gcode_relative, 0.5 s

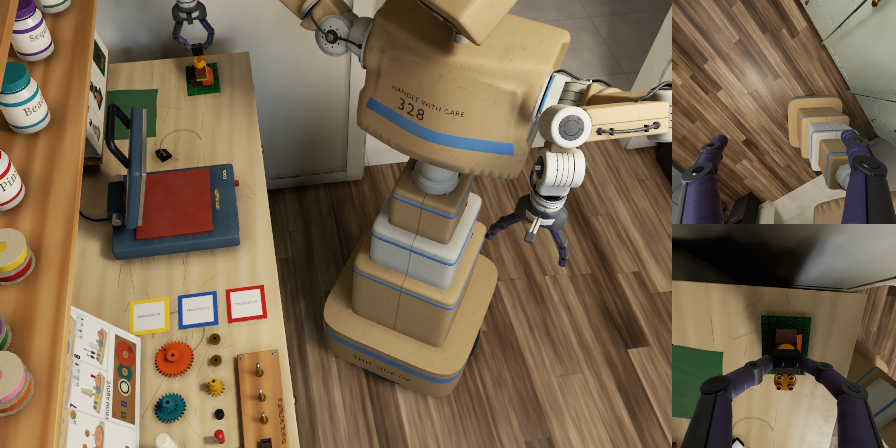R -48 -768 111, 0 0 -100, -59 81 0, 28, tips 0 -20 145, 0 25 146. L 351 278 272, 0 0 -100, 0 -100 0, 126, tips 0 75 146, 0 -74 147. Base. Camera 1201 250 1356, -55 -25 -80, -43 90 1

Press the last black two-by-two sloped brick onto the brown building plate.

T1 G91 G1 X19.4 Y5.5 Z30.6 A0.1 B0.1 C-3.9 S48.3
T1 M100 (thumb) 0.0 -11.9 1.1
T1 M100 (index) 0.0 7.4 1.5
T2 G91 G1 X0.0 Y-0.1 Z0.0
